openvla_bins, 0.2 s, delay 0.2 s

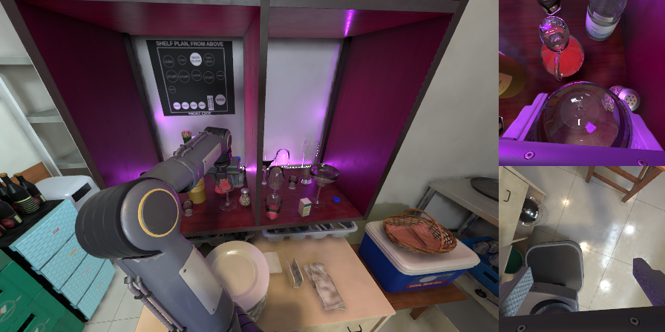R 451 353 59, 15 81 57, 54 41 -73, 110. L -89 54 685, 2 58 81, 100 2 -4, 73. Base. Head 58 30. Camera 840, 0 -87 -50

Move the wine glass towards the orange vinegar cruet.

128 128 128 128 128 128 255 128 130 129 128 128 128 153 128 128 128 128 128
